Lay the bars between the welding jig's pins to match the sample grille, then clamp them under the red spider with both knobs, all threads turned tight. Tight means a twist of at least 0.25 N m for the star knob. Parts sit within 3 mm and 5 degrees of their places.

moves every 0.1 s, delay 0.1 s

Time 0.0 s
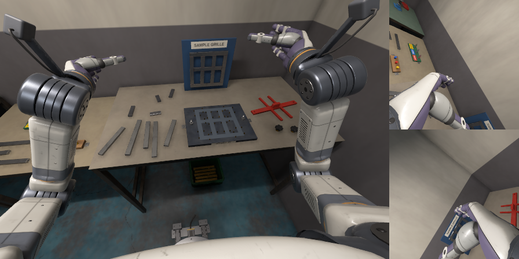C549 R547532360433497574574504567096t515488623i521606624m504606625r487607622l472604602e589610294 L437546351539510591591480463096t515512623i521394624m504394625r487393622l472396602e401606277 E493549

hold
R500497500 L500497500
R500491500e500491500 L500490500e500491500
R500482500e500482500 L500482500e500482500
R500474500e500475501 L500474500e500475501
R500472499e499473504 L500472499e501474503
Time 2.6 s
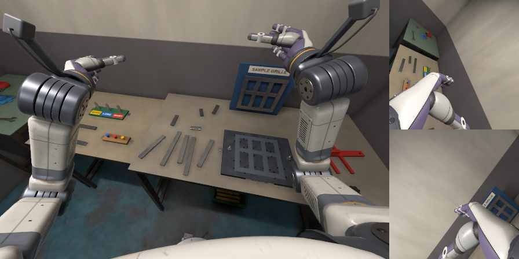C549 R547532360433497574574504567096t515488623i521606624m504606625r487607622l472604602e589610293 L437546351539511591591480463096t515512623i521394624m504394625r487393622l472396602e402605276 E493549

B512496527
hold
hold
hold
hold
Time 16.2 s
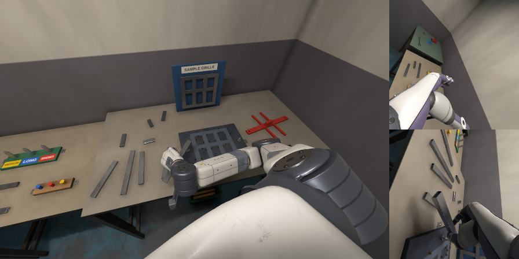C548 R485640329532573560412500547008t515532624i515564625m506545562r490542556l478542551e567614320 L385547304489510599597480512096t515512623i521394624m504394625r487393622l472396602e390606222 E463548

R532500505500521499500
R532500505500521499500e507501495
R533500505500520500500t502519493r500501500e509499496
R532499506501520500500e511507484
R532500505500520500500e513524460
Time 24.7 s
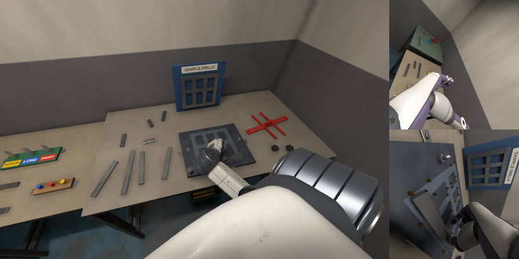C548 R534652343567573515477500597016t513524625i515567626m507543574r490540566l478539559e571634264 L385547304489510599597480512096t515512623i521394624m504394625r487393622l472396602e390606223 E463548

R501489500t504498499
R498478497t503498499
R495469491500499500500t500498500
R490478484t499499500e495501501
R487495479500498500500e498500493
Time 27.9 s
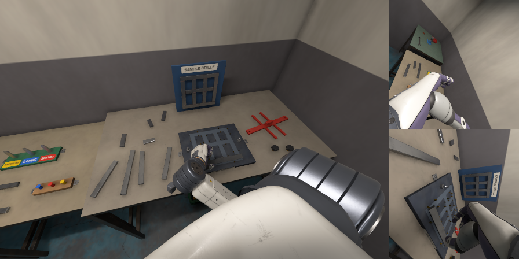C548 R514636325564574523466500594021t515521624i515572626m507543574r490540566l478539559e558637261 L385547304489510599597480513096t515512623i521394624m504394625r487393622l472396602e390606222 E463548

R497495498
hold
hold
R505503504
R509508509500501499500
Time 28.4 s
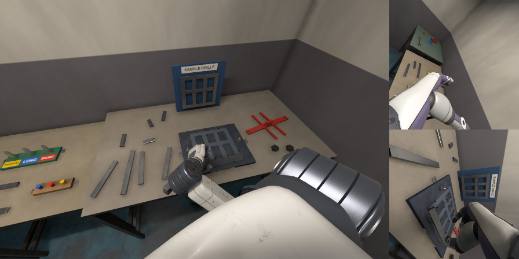C548 R513635324564574523467500594021t515521624i515572626m507543574r490540566l478539559e557638262 L385547304489510599597480512096t515512623i521394624m504394625r487393622l472396602e390606222 E463548

R517514517500503499500
R522518522500505499500
R523520523500505500500
R521519521500504500500
R515516515
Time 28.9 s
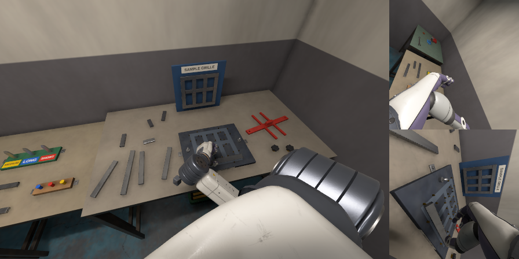C548 R523643334566573518473501596021t515521624i515572626m507543574r490540566l478539559e564636262 L385547304489510599597480512096t515512623i521394624m504394625r487393622l472396602e390606222 E463548

R508512508e512496502
R503507503e507497501
Re503499501
hold
hold
hold
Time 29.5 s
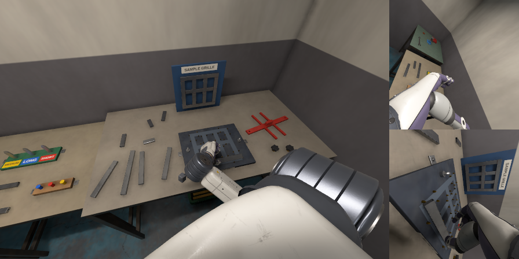C548 R525646336566573518473500596021t515521624i515572626m507543574r490540566l478539559e567635263 L385547304489510599597480512096t515512623i521394624m504394625r487393622l472396602e390606222 E463548

R501501500
R502503500500501500500
R504504500
R504504500501501500500
R505504500
R505505500500501500500
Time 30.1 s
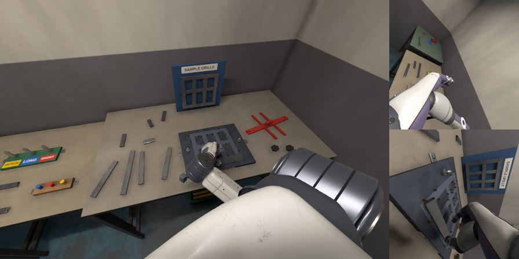C548 R527648336566573518475499597021t515521624i515572626m507543574r490540566l478539559e568635262 L385547304489510599597480512096t515512623i521394624m504394625r487393622l472396602e390606222 E463548

R505505500
R504505500500501500500
R504504500500501500500
R504504500
R503505500500501500500
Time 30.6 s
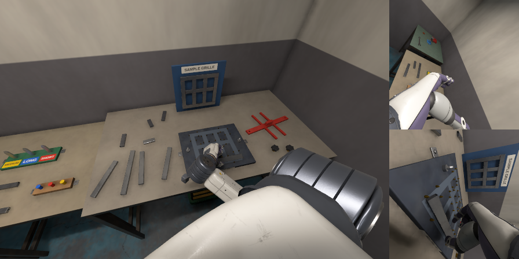C548 R529650336566573516476500597021t515521624i515572626m507543574r490540566l478539559e570634261 L385547304489510599597480512096t515512623i521394624m504394625r487393622l472396602e390606222 E463548

R501507500
R500506500
R500504498
R501502497
R501502496
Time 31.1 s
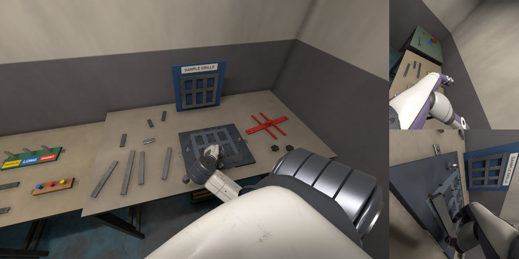C548 R530653335567573516477500597021t515521624i515572626m507543574r490540566l478539559e571634259 L385547304489510599597480512096t515512623i521394624m504394625r487393622l472396602e390606222 E463548

R501501497
R500501497
R500501498
R500502498
R501503499
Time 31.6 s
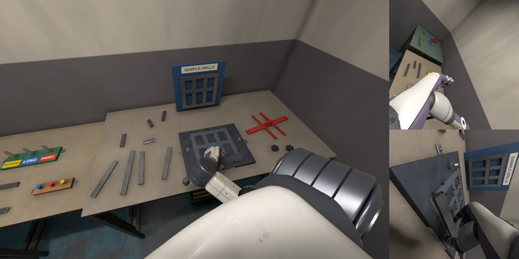C548 R530653334567573516477500597022t515521624i515572626m507543574r490540566l478539559e571634258 L385547304489510599597480512096t515512623i521394624m504394625r487393622l472396602e390606222 E463548

hold
R500502500
hold
hold
R500500500
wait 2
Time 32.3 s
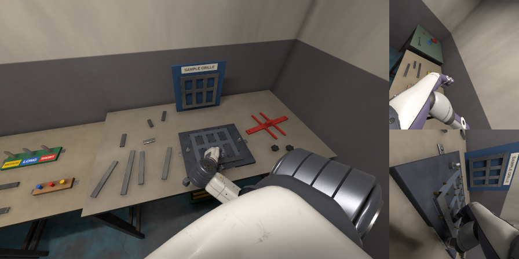C548 R530654334567573516477500597022t515521624i515572626m507543574r490540566l478539559e571633258 L385547304489510599597480512096t515512623i521394624m504394625r487393622l472396602e390606222 E463548

R500496500
R500490500
R496479500
R490470499500499500500
R475470497500497500500e477508516
R459476494500494500500e468510517
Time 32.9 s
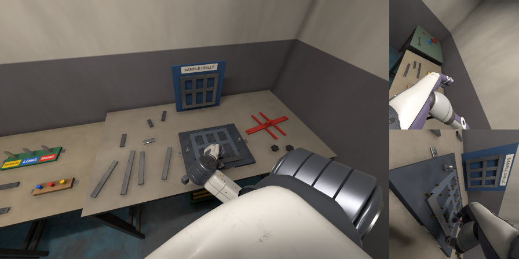C548 R527645334566573517476500597022t515521624i515572626m507543574r490540566l478539559e566635261 L385547304489510599597480512096t515512623i521394624m504394625r487393622l472396602e390606222 E463548

R447486492500490500500e464509514
R442494491500487499500e465507510
R441499491501485499500e469505508
R442500491501484500500e471504507
R442500491500483500500e471503507
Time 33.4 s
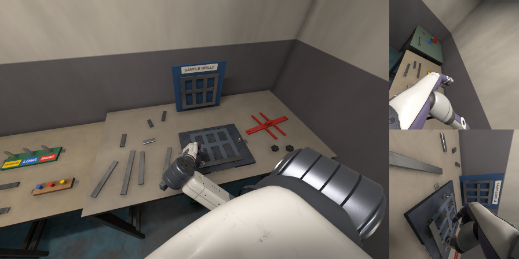C548 R501640330562572530457499590022t515521624i515572626m507543574r490540566l478539559e549639267 L385547304489510599597480513096t515512623i521394624m504394625r487393622l472396602e390606222 E463548

R443500491500484500500e470501507
R442501491500484500500
R442501491500484500500
R442500491500484500500
R443500491500484501500e473496518
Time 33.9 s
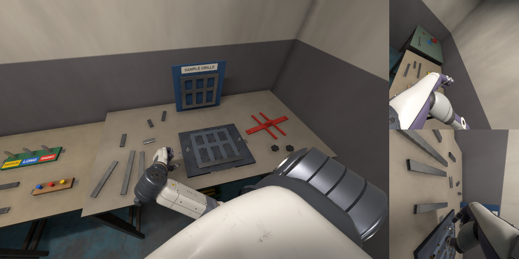C548 R471640326552571547434500575022t515521624i515572626m507543574r490540566l478539559e534638270 L385547304489510599597480513096t515512623i521394624m504394625r487393622l472396602e390606222 E463548

R443500491500484501500e474494525
R443500492501484500500e474491532
R442501492500483500500e472489531
R442500492500483500500e471485536
R443500492500484500500e470481540
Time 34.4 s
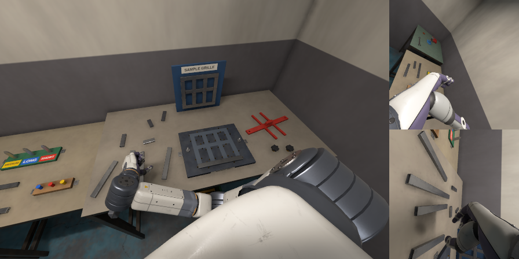C548 R445640322540571559418499557022t515521624i515572626m507543574r490540566l478539559e522635281 L385547304489510599597480513096t515512623i521394624m504394625r487393622l472396602e390606222 E463548

R443500492500484500500e468476542
R444501492500484500500e468472540
R443501492499484501500e466468536
R445505492499486501500e465466530
R449511493499488500500e465465522
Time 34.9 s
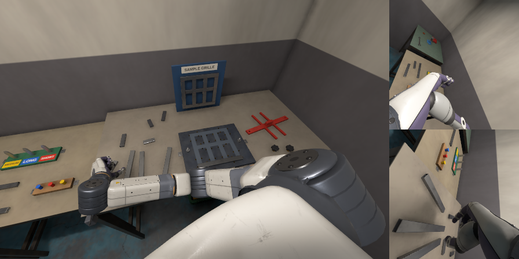C548 R413640318521570568405500530022t515521624i515572626m507543574r490540566l478539559e502619302 L385547304489510599597480513096t515512623i521394624m504394625r487393622l472396602e390606222 E463548

R458519495499492500500e470469516
R472525497499495501500e479477509
R485525498e488486506
R495519500e495492504
R499512500e498497502
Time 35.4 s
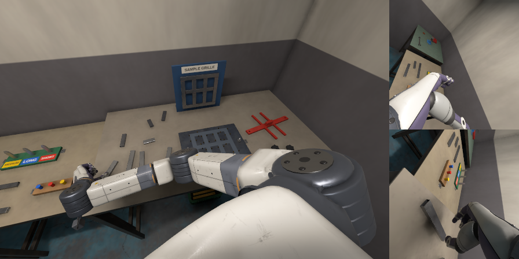C548 R398650316514570570402500520022t515521624i515572626m507543574r490540566l478539559e492609306 L385547304489510599597480513096t515512623i521394624m504394625r487393622l472396602e390606222 E463548

hold
hold
hold
hold
R500504500
R500509500500499499500e498497502
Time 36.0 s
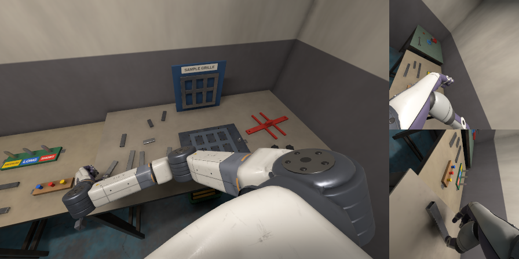C548 R397652316514570570402499520022t515521624i515572626m507543574r490540566l478539559e492609307 L385547304489510599597480512096t515512623i521394624m504394625r487393622l472396602e390606222 E463548

R500514499e496494503
R500514500e497496501
R501513500e499500498
R500509500e500502497
R500505500e499501499
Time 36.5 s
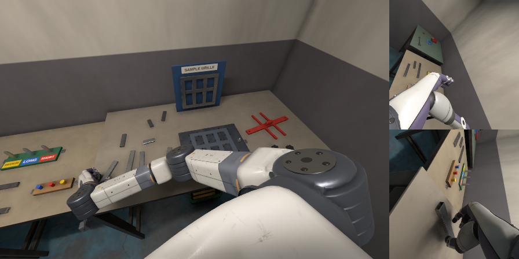C548 R398659316514570570402500519022t515521624i515572626m507543574r490540566l478539559e491608307 L385547304489510599597480512096t515512623i521394624m504394625r487393622l472396602e390606222 E463548

hold
hold
Rt500506500i500494500
Rt500510500
Ri500493500
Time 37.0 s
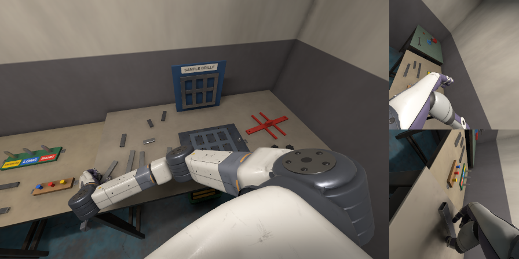C548 R397659316514570570402500519018t514524624i515570626m507543574r490540566l478539559e491608307 L385547304489510599597480512096t515512623i521394624m504394625r487393622l472396602e390606222 E463548

Rt501504500i501493499
Rt501505499i501491498m500500499
R500501500t502514495i503482494m500500497r500500497l500500498
R500500500t503522492i504476491l501500497
R500494500i504478492m500500497r500500497
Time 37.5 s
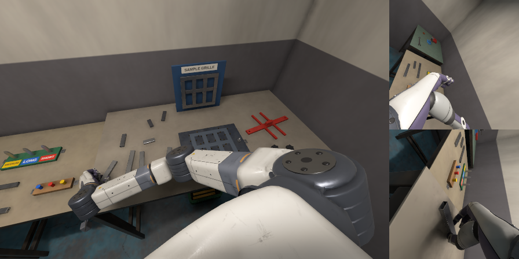C548 R397659316514570570402500519008t515531624i515564625m507543572r490540564l478540558e491608307 L385547304489510599597480512096t515512623i521394624m504394625r487393622l472396602e390606222 E463548

R501485500m500500497r500500497l501501498
R503471501t501514496i502486496m500500497r500500497l501500498
R509462503t501508498i501491498m500500497l500500498e505487520
R523461508501499500500t501510497i501489497m500500497r500500497l500500498e516487531
R538466513501498500500t501512497i502486496m500500497l500500498e530491537
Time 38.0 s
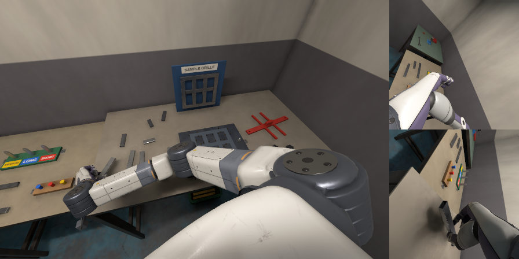C548 R400648317513570570402500519008t515531624i515564625m507544568r490540560l479540555e494604314 L385547304489510599597480512096t515512623i521394624m504394625r487393622l472396602e390606222 E463548

R551479516500497499500t501513496i502485495m500500497r500501497l500501498e545498537
R556490518500496499500t501515496i502484495m500500497l500501498e553500534
R560498518500495499500t501517495i503484495m500501498e559500531
R560501518500495500500i503483494m500501498r499501499l500501499e562497528
R558501518500495500500i503484495l500501499e563493524
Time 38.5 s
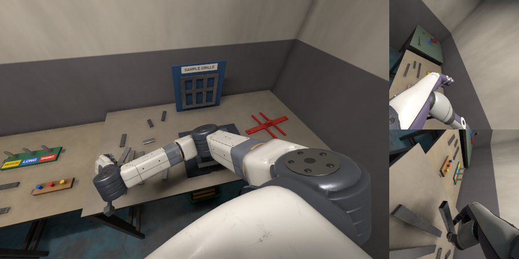C548 R425640325508570571401500512008t515531624i516563625m507544564r491541557l479541552e520603331 L385547304490510599597480512096t515512623i521394624m504394625r487393622l472396602e390606222 E463548

R558501519500495500500t501515495r499501499e564490520
R559500519500495499500t501514496i502485495r500502499e567487516
R559500518500495499500e568483511
R558500518500495499500e568478507
R558500518500496500500e569474502
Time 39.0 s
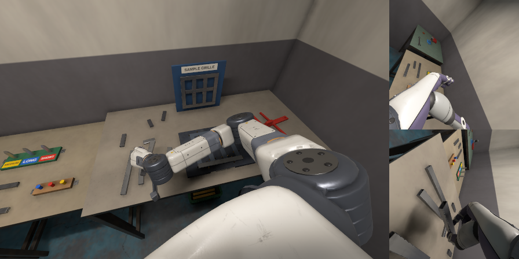C548 R454640334502570572400500503008t515531624i516563625m507545563r490543556l478542551e553596338 L385547304490510599597480512096t515512623i521394624m504394625r487393622l472396602e390606222 E463548

R558500518500496500500e569470497
R558500518500495500500
R558500518500495500500
R559500519500495500500
R558500518500495500500t501514496i502486496
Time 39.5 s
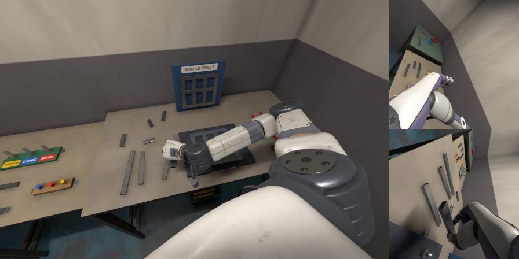C548 R482640343496569572400500494008t515531624i516563625m507545563r490543556l478542551e587578333 L385547304490510599597480512096t515512623i521394624m504394625r487393622l472396602e390606222 E463548

R558500518500495500500
R558500518500495499500
R558500519500495500500t501513496
R557500519500495500500t501512497i502487496
R556500518500495500500
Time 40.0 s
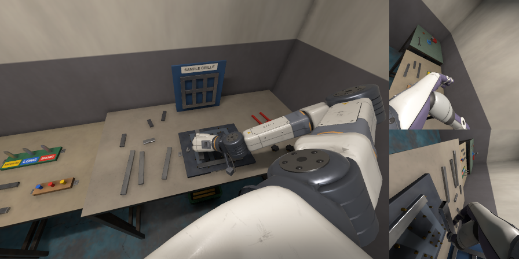C548 R511640352489569571401500485008t515531624i515563625m507545563r490543556l478542551e609556318 L385546304490510599597480512096t515512623i521394624m504394625r487393622l472396602e390606222 E463548

R546500514499496499500i502488496
R534500511499497500500
R527500509500498500500t501511496
R526500509500498500500t501512496e511498481
R526501508500498500500t501513496e510499482
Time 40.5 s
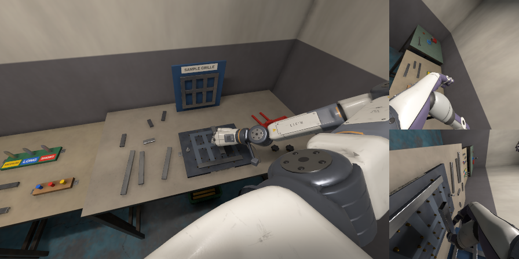C548 R530640358486570570402500480009t515530624i516563625m507545563r490543556l478542551e615547308 L385547304489510599597480512096t515512623i521394624m504394625r487393622l472396602e390606222 E463548

R526503508t502516495i502486495e506497488
R526505507500499500500t502517495i502484495e501491496
R524505508500499500500t502518494i502483494
R523507508500498500500t502519494i502482494
R523514507
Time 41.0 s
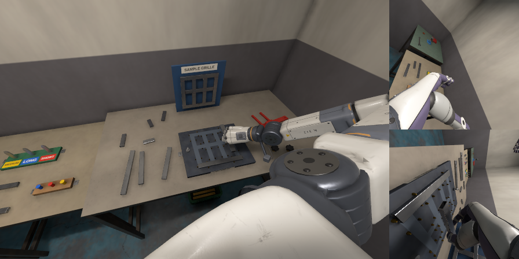C548 R543642363484570570403500477008t515531624i515563625m507545563r490543556l478542551e616544306 L385547304489510599597480512096t515512623i521394624m504394625r487393622l472396602e390606222 E463548

R519519505t502518494
R512519503i503483494
R505514502t502516495
R500507500
hold
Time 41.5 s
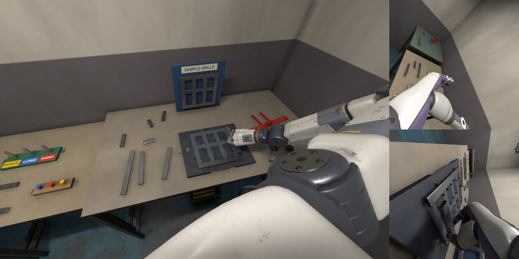C548 R549650364483570570403500476008t516531624i515563625m507545563r490543556l478542551e614546309 L385547304489510599597480512096t515512623i521394624m504394625r487393622l472396602e389606222 E463548

hold
R500500500
hold
R500501501500499500500
R500502501500498500500
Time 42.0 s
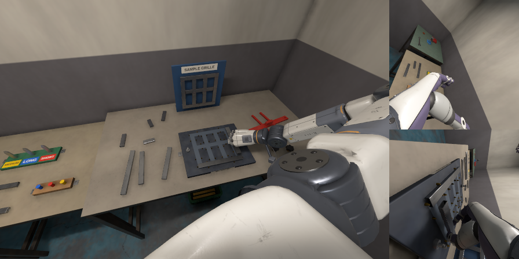C548 R549650365483570570403500476008t516531624i515563625m507545563r490543556l478542551e614546309 L385547304489510599597480512096t515512623i521394624m504394625r487393622l472396602e390606222 E463548

R500503501500498500500
R500505501
R500506500
R500506499
R501505500t501517495
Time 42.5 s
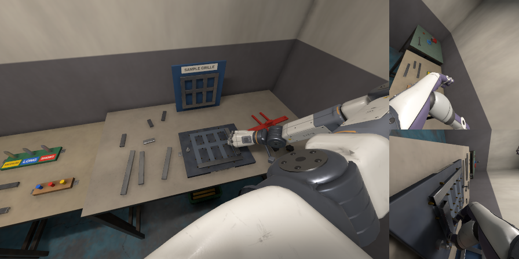C548 R549652365482570569403500474008t516531624i515563625m507545563r490543556l478542551e614548311 L385547304489510599597480512096t515512623i521394624m504394625r487393622l472396602e390606222 E463548

R501505500
R501505499
R500504498
R500503498t500517495
Rt500516495i502484495
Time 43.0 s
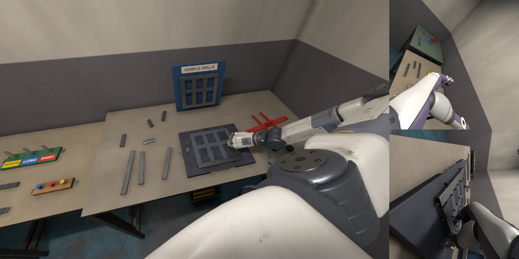C548 R549655364482570569403500474008t515531624i515563625m507545563r490543556l478542551e613549312 L385547304489510599597480512096t515512623i521394624m504394625r487393622l472396602e390606222 E463548

hold
Rt501515495
hold
Rt501514496i502485495
R500500500t500507498i501492498
Rt500500501i500499500
R500497500t500498500i500502500
